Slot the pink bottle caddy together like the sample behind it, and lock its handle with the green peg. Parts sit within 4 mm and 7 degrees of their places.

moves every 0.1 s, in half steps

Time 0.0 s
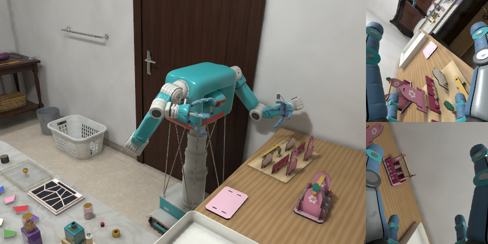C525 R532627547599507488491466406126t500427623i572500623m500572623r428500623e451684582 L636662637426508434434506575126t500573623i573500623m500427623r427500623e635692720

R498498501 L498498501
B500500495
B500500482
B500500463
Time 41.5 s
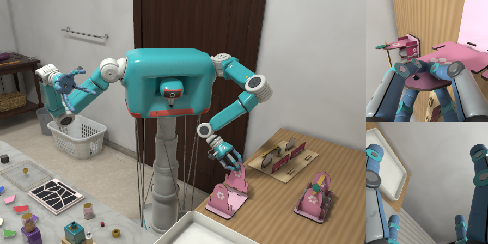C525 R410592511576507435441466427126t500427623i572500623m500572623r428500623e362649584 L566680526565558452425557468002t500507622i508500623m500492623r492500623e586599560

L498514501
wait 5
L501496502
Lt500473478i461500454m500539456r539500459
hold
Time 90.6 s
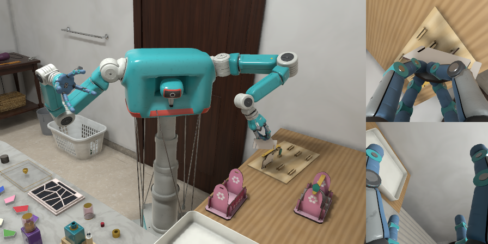C525 R410592511576507435441466427126t500427623i572500623m500572623r428500623e362649584 L601661563557582498439541433002t500507621i508500622m500492622r492500622e626582600

L429488424498528501500t500475478i461499457m501538458
L429488426498528501500
L431488425500528500500i461499458m501538458r537499459e451498431
L431488424500526500500
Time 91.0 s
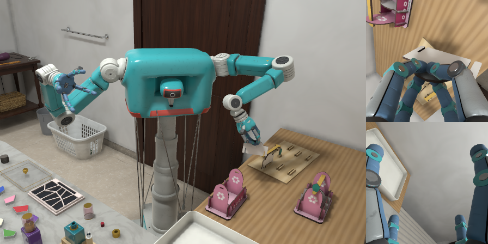C525 R410592511576507435441466427126t500427623i572500623m500572623r428500623e362649584 L586659545555582486426541447002t500507621i508500622m500492622r492500622e616582584

L431488424500526500500
L431490425500528500500
L431496425498528501500
L435508430498526501500
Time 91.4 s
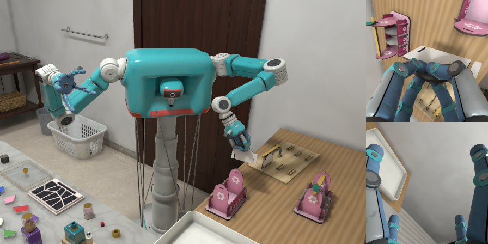C525 R410592511576507435441466427126t500427623i572500623m500572623r428500623e362649584 L570658528551582475417541463002t500507621i508500622m500492622r492500622e604583572

L442522436500522500500
L456534450500518500500
L470540466500514500500
L481546477498510501500
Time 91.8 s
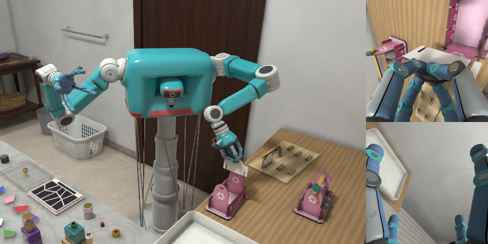C525 R410592511576507435441466427126t500427623i572500623m500572623r428500623e362649584 L562666518548582469413541474002t500507621i508500622m500492622r492500622e595589565

L485552482498506501500
L489556489500504500500
L493554494
L497542499
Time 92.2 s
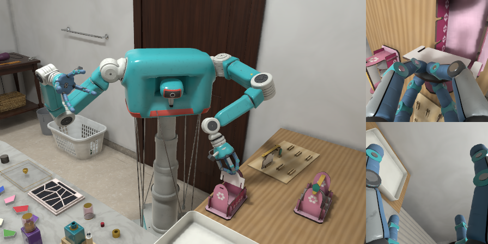C525 R410592511576507435441466427126t500427623i572500623m500572623r428500623e362649584 L559678516547582468412541476002t500507621i508500622m500492622r492500622e591597562

L499528503t501475480i461499458m501538458r537499460
L499514503i461499458m501538458r537499460
Li461499458m501538458r537499460
Li461499457m501538457r537499459
L500496500i461499457m501538457r537499459
L500498500i461499457m501538457r537499459
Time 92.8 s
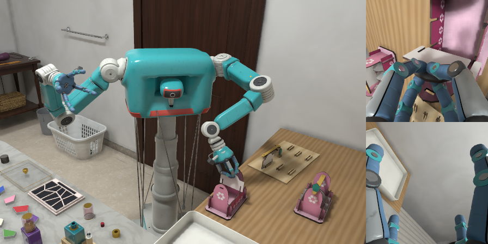C525 R410592511576507435441466427126t500427623i572500623m500572623r428500623e362649584 L559681516547582468412541476002t500507621i508500622m500492622r492500622e590600562

L497506499503500497500i461499457m501538457r537499459
L496516500504498494500t501475479i461499457m501538457r537499459
L496522500502498495500i461499457m501538457r537499459
L498526501i461499457m501538457r537499459
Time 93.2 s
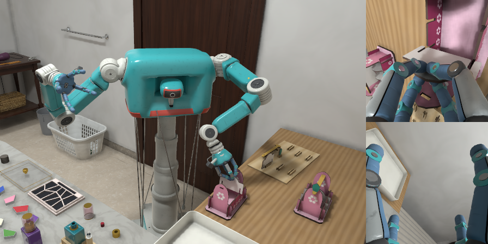C525 R410592511576507435441466427126t500427623i572500623m500572623r428500623e362649584 L559685515550581470414544476002t500507621i508500622m500492622r492500622e587603561

L501524502i461499457m501538457r537499459
L501520502t501475480i461499458m501538458r537499460
L501512502t501475480i461499458m501538458r537499460
Li461499457m501538457r537498459
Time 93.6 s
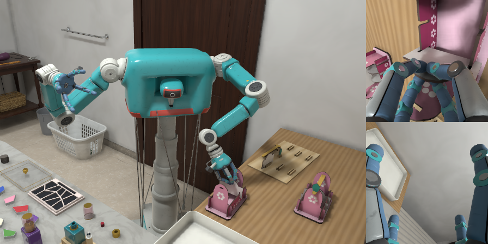C525 R410592511576507435441466427126t500427623i572500623m500572623r428500623e362649584 L559689516550581470414544476002t500507621i508500622m500492622r492500622e586606561

Li461499457m501538457r537498459
Lt501475480i461499457m501538457r537498459
Lt501475480i461499457m501538457r537498459
Lt501475480i461498457m501538457r537498459
Lt501475480i461498457m501538457r537498459
Lt501476480i461498457m501538457r537498459
Lt501476480i461498457m501538457r537498459
Lt501476480i461498457m501538457r537498459
Lt501476480i461498457m501538456r537498459
Lt501476480i461498457m501538456r537498459
L499500503501500497500t501476480i461498457m501538456r537498459
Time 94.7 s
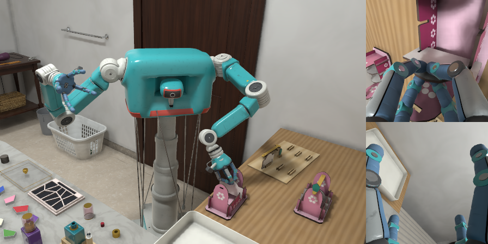C525 R410592511576507435441466427126t500427623i572500623m500572623r428500623e362649584 L559690516550581470414544476002t500507621i508500622m500492622r492500622e586606561

L499506503501498497500t501476480i461498457m501538456r537498459
L501512502t501476481i461498457m501538457r537498460
L501514502t501476481i461498457m501538457r537498460
L501510502t501476481i461498457m501538457r537498460
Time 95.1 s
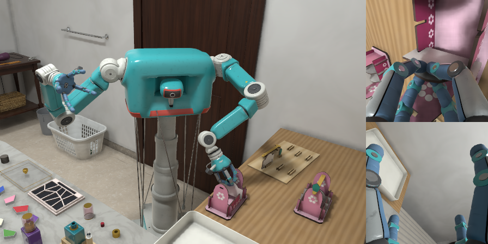C525 R410592511576507435441466427126t500427623i572500623m500572623r428500623e362649584 L559692516551581470414545476002t500507621i508500622m500492622r492500622e584608561

Lt501476481i461498457m501538457r537498460
L501502502t501476481i461498457m501538457r537498460
Lt501476481i461498457m501538457r537498460
Lt501476481i461498457m501538457r537498460
L501504502t501476481i461498457m501538457r537498460
L503512501t501476481i461498457m501538457r537498460
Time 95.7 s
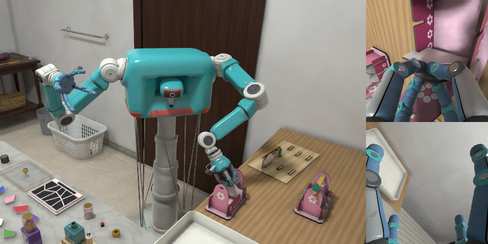C525 R410592511576507435441466427126t500427623i572500623m500572623r428500623e362649584 L559692516552580470415546475002t500507621i508500622m500492622r492500622e584608561

L503518501503500501500t501476481i461498457m501538456r537498459
L500518500503500503500t501476481i461498457m501538456r537498459
L501518502t501476481i461498457m501538456r537498460
L501516502t501476481i461498457m501538456r537498460
